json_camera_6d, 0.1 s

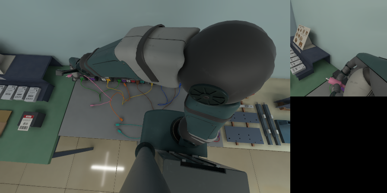R -347 -98 531, -57 51 65, -38 -86 33, 1, tips 18 34 107, 19 56 108, 6 45 63. Base. Head 9 69. Camera 903, 0 -36 -93
{"arm": {"position": [-0.347, -0.098, 0.531], "rotation": [-0.728, 0.060, -0.683, -0.384, -0.861, 0.334], "gripper": 0.001, "thumb": [0.018, 0.034, 0.107], "index": [0.019, 0.056, 0.108], "middle": [0.006, 0.045, 0.063]}, "base": [0.000, 0.000, 0.000], "head": [0.149, 1.200]}

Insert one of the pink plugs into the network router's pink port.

{"arm": {"position": [-0.344, -0.125, 0.478], "rotation": [-0.731, 0.054, -0.680, -0.376, -0.864, 0.336], "gripper": 0.000, "thumb": [0.019, 0.040, 0.104], "index": [0.020, 0.050, 0.105], "middle": [0.006, 0.044, 0.063]}, "base": [0.000, 0.000, 0.000], "head": [0.149, 1.200]}
